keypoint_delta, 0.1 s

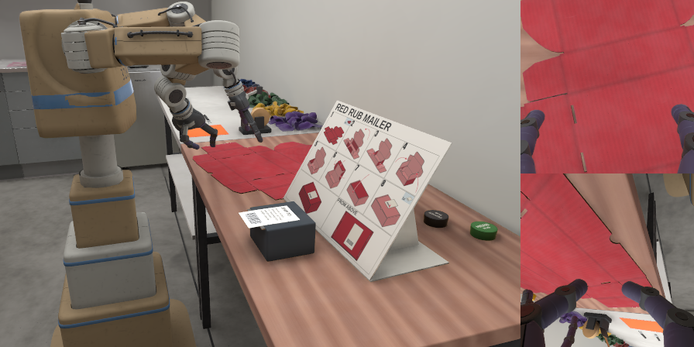R -173 397 1310, 27 79 55, -96 20 18, 35, tips 0 -29 147, 0 23 147. L -24 403 1470, 37 92 11, 30 0 -95, 126, tips 0 75 146, 0 -74 147. Base. Camera 502, 0 35 94, 100 0 0

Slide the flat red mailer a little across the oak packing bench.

R497520487483492521510491507t500506499i500494499 L511515487503498502503498502t500500500 B500500500
